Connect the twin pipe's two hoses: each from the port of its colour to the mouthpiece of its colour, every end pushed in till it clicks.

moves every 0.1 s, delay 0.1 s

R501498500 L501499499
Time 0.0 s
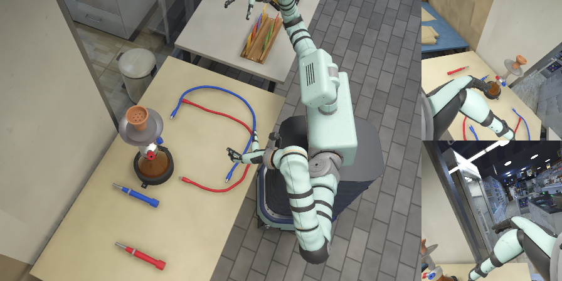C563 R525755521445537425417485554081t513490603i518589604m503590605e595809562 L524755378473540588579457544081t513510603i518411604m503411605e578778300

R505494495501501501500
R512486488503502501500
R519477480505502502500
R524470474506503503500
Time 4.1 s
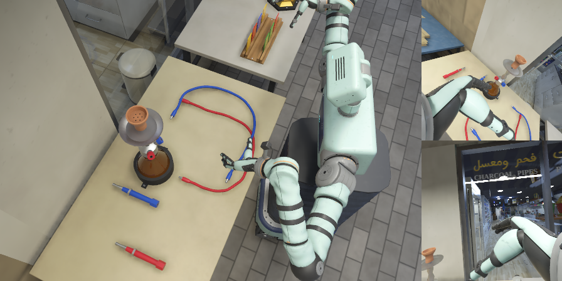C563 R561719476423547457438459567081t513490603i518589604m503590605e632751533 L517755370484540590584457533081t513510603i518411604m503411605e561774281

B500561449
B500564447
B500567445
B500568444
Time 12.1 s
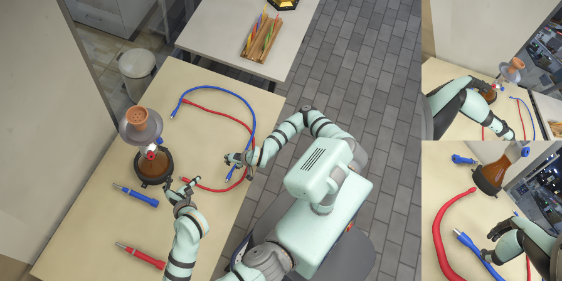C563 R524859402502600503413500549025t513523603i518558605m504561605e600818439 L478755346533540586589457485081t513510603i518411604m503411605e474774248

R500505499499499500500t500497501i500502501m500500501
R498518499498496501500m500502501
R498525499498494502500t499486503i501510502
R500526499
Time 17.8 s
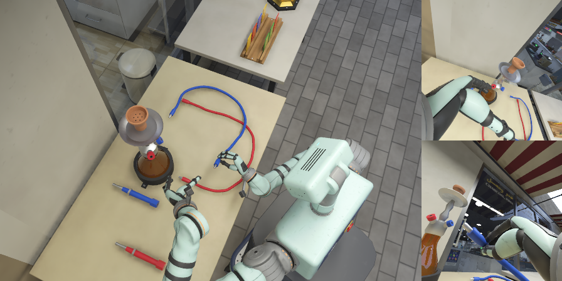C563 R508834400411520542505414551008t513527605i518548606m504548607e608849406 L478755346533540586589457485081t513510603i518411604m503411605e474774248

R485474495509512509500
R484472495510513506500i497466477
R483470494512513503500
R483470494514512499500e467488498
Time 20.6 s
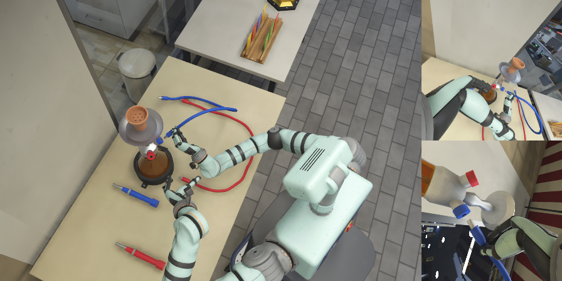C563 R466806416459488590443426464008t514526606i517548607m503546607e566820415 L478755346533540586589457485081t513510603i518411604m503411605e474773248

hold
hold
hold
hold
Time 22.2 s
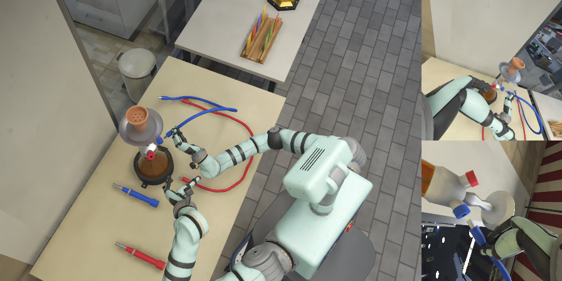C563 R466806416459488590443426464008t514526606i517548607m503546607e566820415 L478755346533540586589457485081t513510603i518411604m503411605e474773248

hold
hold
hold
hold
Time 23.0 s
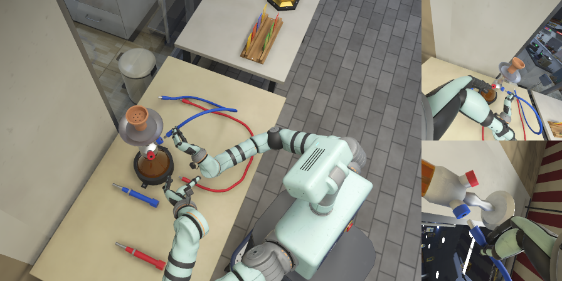C563 R466806416459488590443426464008t514526606i517548607m503546607e566820415 L478755346533540586589457485081t513510603i518411604m503411605e474773248

hold
hold
hold
hold
hold
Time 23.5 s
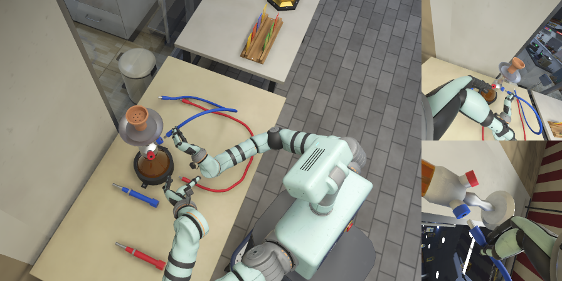C563 R466806416459488590443426464008t514526606i517548607m503546607e566820415 L478755346533540586589457485081t513510603i518411604m503411605e474773248

hold
hold
hold
hold
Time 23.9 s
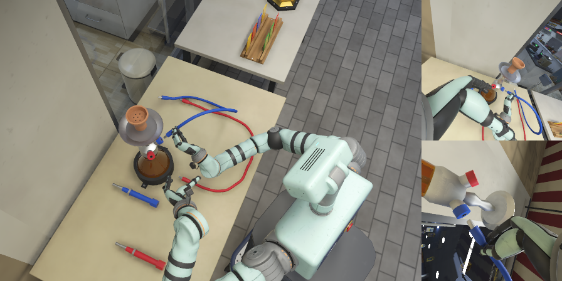C563 R466806416459488590443426464008t514526606i517548607m503546607e566820415 L478755346533540586589457485081t513510603i518411604m503411605e474773248

hold
hold
hold
hold
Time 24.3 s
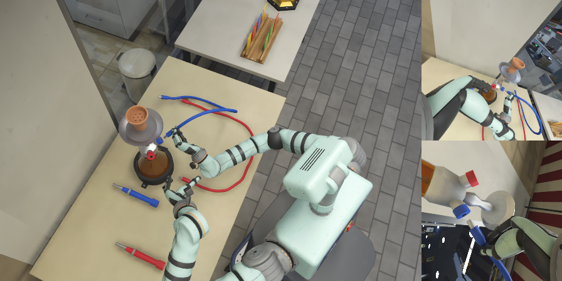C563 R466806416459488590443426464008t514526606i517548607m503546607e566820415 L478755346533540586589457485081t513510603i518411604m503411605e474773248

hold
hold
hold
hold
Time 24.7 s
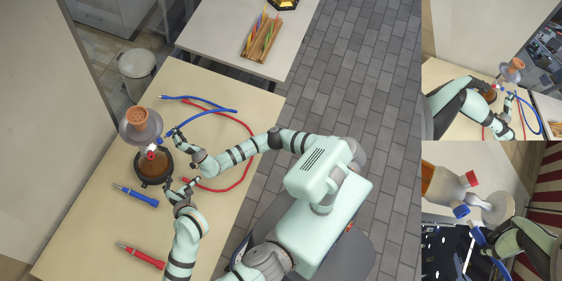C563 R466806416459488590443426464008t514526606i517548607m503546607e566820415 L478755346533540586589457485081t513510603i518411604m503411605e474773248

hold
hold
hold
R500500499501502501500
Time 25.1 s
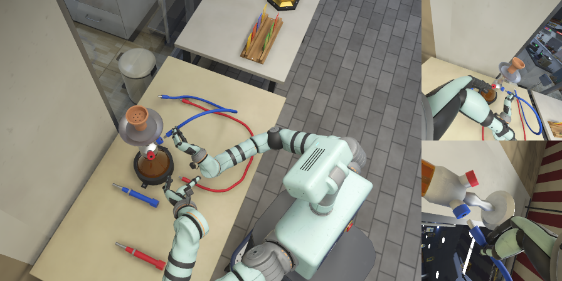C563 R466806416459488590443426464008t514526606i517548607m503546607e566820415 L478755346533540586589457485081t513510603i518411604m503411605e474773248

R499502497501504503500
R499502496501504504500
R499501497501504504500
hold
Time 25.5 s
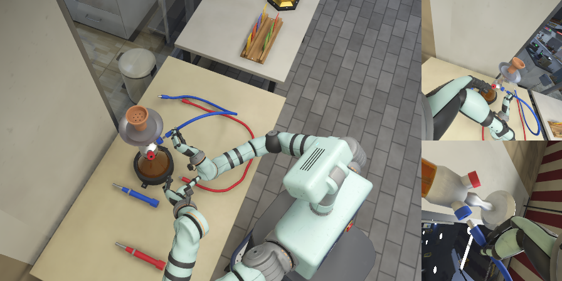C563 R465808415464485592446423466008t514526606i517548607m503546607e563821409 L478755346533540586589457485081t513510603i518411604m503411605e474773248

R502499500
hold
R502498500
hold
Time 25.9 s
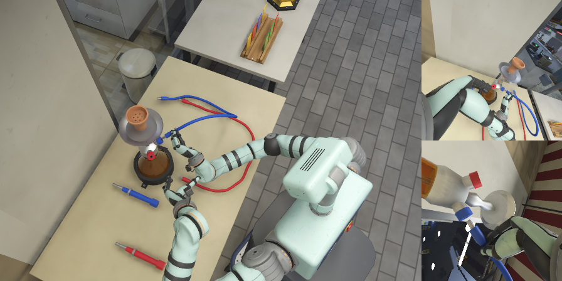C563 R465808415466484593446423467008t514526606i517548607m503546607e563821409 L478755346533540586589457485081t513510603i518411604m503411605e474773248

hold
hold
hold
R502498500
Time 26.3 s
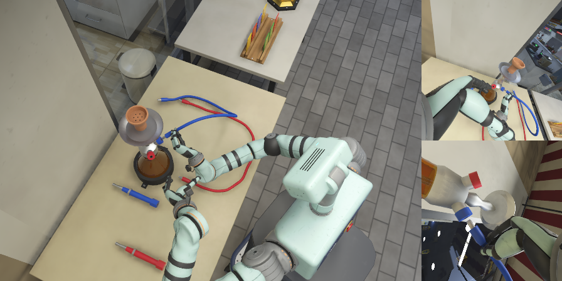C563 R465808415465484593446423467008t514526606i517548607m503546607e563821409 L478755346533540586589457485081t513510603i518411604m503411605e474773248

hold
hold
hold
hold
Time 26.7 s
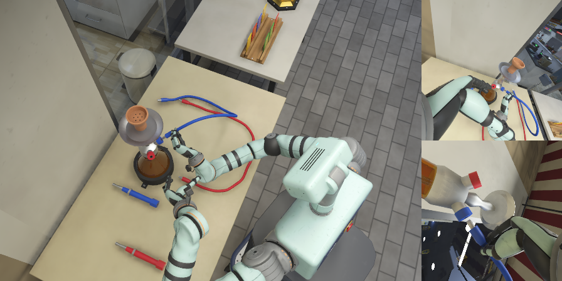C563 R465808415465484593446423467008t514526606i517548607m503546607e563821409 L478755346533540586589457485081t513510603i518411604m503411605e474773248

hold
hold
hold
hold
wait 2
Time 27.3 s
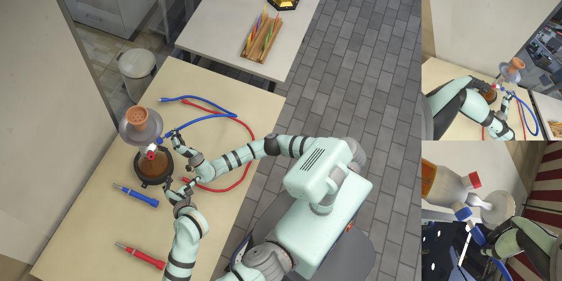C563 R465808415465484593446423467008t514526606i517548607m503546607e563821409 L478755346533540586589457485081t513510603i518411604m503411605e474773248

hold
hold
hold
hold
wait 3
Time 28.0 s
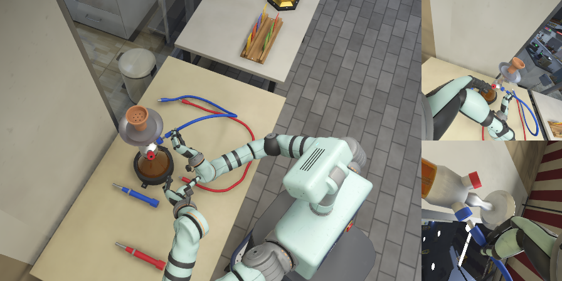C563 R465808415465484593446423467008t514526606i517548607m503546607e563821409 L478755346533540586589457485081t513510603i518411604m503411605e474773248

hold
hold
hold
hold
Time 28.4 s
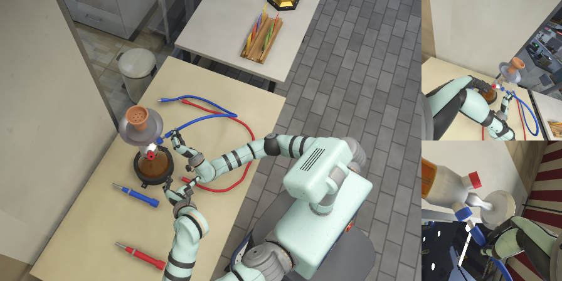C563 R465808415465484593446423467008t514526606i517548607m503546607e563821409 L478755346533540586589457485081t513510603i518411604m503411605e474773248

hold
hold
hold
hold
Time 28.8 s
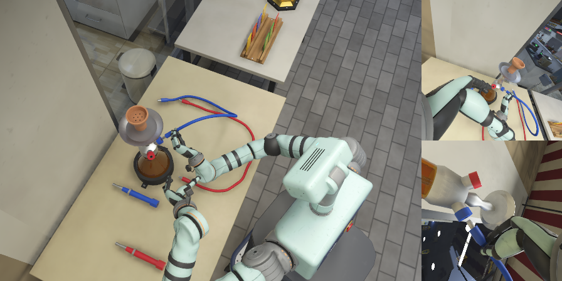C563 R465808415465484593446423467008t514526606i517548607m503546607e563821409 L478755346533540586589457485081t513510603i518411604m503411605e474773248

hold
hold
hold
hold
hold
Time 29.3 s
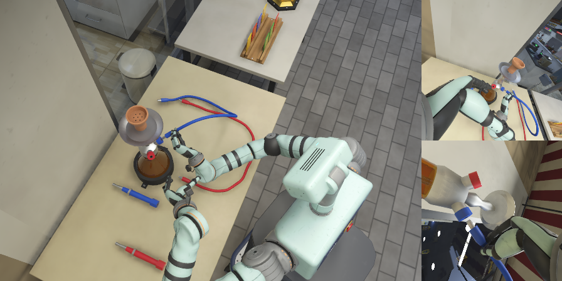C563 R465808415465484593446423467008t514526606i517548607m503546607e563821409 L478755346533540586589457485081t513510603i518411604m503411605e474773248

hold
hold
hold
hold
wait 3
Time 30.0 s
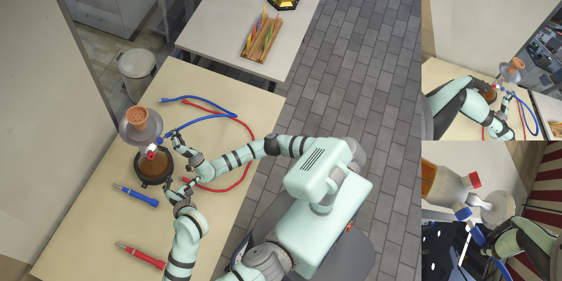C563 R465808415465484593446423467008t514526606i517548607m503546607e563821409 L478755346533540586589457485081t513510603i518411604m503411605e474773248

hold
hold
hold
hold
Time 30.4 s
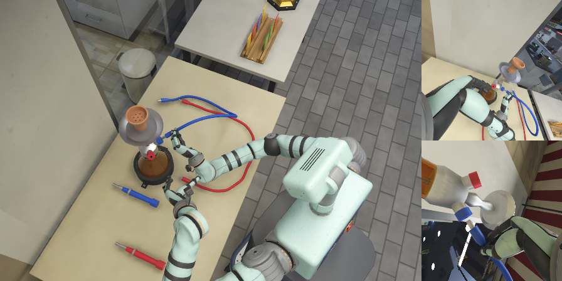C563 R465808415465484593446423467008t514526606i517548607m503546607e563821409 L478755346533540586589457485081t513510603i518411604m503411605e474773248

hold
R499499499500499499500
R496501499500498498500
R494503498
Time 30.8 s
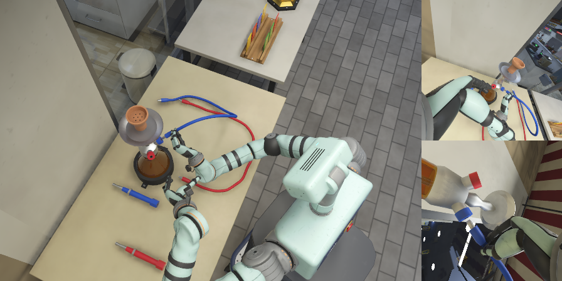C563 R464808415464484592446423466008t514526606i517548607m503546607e562821409 L478755346533540586589457485081t513510603i518411604m503411605e474773248

R493503497
R493503496
R492504496
R490505495
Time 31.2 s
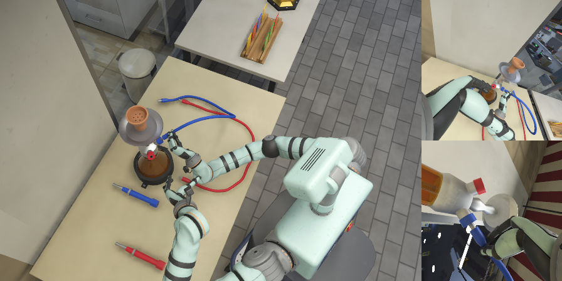C563 R461810413464484592446423466008t514526606i517548607m503546607e559820404 L479755346533540586589457485081t513510603i518411604m503411605e474773248

R490505496
R493504496
R495502497
R496501498499499499500
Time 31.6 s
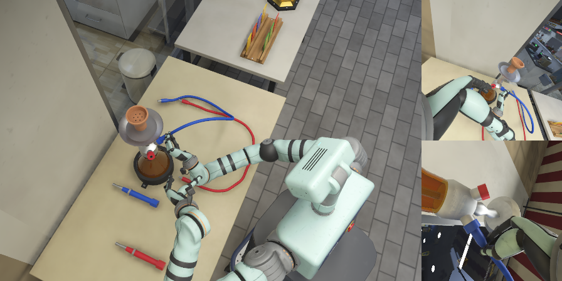C563 R459811413464484592446423466008t514526606i517548607m503546607e557819401 L479755347533540586589457485081t513510603i518411604m503411605e474774248

hold
hold
hold
R499500498
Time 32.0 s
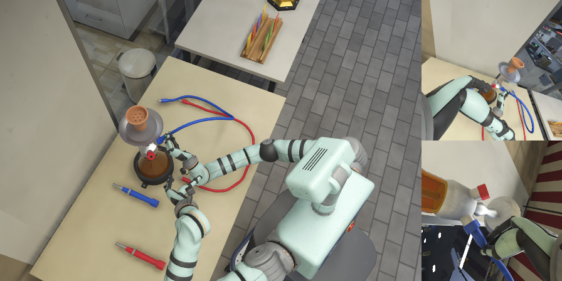C563 R459811413464485592446423466008t514526606i517548607m503546607e557819401 L479755347533540586589457485081t513510603i518411604m503411605e474774248

R502498499
R503497500
R505496500
hold
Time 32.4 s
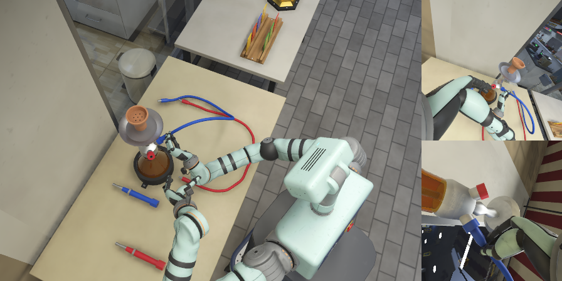C563 R459811413464485592446423466008t514526606i517548607m503546607e559820404 L478756347533540586589457485081t513510603i518411604m503411605e474774248

R503497500
hold
hold
hold
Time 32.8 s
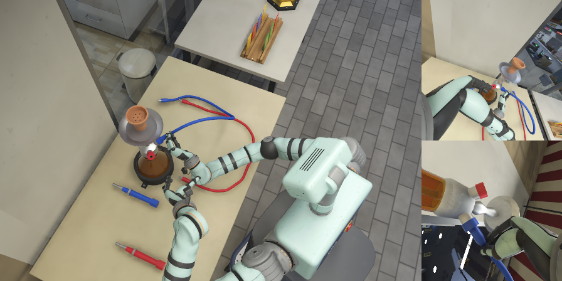C563 R460811413463485592446423466008t514526606i517548607m503546607e559820404 L478755346533540586589457485081t513510603i518411604m503411605e474773248

Rt507551465i497465478m502479487
Rt504541477i498474485m501487491
Rt501515494i500495496m501502497
Rt499494499i500511499m499514499
Rt498491499i500512499m496514499
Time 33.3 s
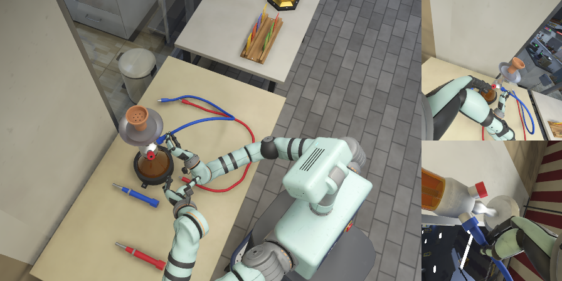C563 R460811414464485592446423466012t515527605i518552606m505550605e559820405 L478755347533540586589457485081t513510603i518411604m503411605e474773248

Rt498489499i499511499m498512499
Rt497492499i499505500m499504500
Rt499497500m500501500
R502499499t500501500i500499500
